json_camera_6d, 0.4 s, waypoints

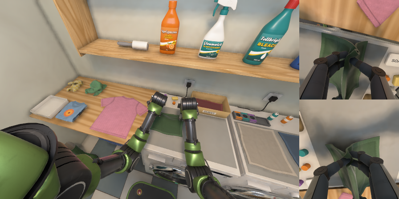R 232 130 800, 0 69 73, -28 70 -66, 0, tips 0 -6 141, 12 9 144, -12 8 144. L 66 103 825, 0 69 73, 15 -72 68, 1, tips 0 8 141, 12 -11 145, -12 -9 145. Base. Camera 757, 0 -69 -73
{"right": {"position": [0.232, 0.130, 0.800], "rotation": [0.959, 0.203, -0.197, -0.283, 0.699, -0.657], "gripper": 0.000, "thumb": [0.000, -0.006, 0.141], "index": [0.012, 0.009, 0.144], "middle": [-0.012, 0.008, 0.144]}, "left": {"position": [0.066, 0.103, 0.825], "rotation": [-0.989, -0.109, 0.102, 0.149, -0.720, 0.678], "gripper": 0.001, "thumb": [0.000, 0.008, 0.141], "index": [0.012, -0.011, 0.145], "middle": [-0.012, -0.009, 0.145]}, "base": [0.000, 0.000, 0.000]}

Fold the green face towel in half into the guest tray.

{"right": {"position": [0.232, 0.106, 0.773], "rotation": [0.955, 0.217, -0.202, -0.297, 0.704, -0.646], "gripper": 0.000, "thumb": [0.000, 0.014, 0.128], "index": [0.012, -0.011, 0.135], "middle": [-0.012, -0.011, 0.134]}, "left": {"position": [0.066, 0.076, 0.796], "rotation": [-0.988, -0.111, 0.111, 0.157, -0.727, 0.668], "gripper": 0.000, "thumb": [0.000, -0.014, 0.128], "index": [0.012, 0.011, 0.134], "middle": [-0.012, 0.011, 0.134]}, "base": [0.000, 0.000, 0.000]}
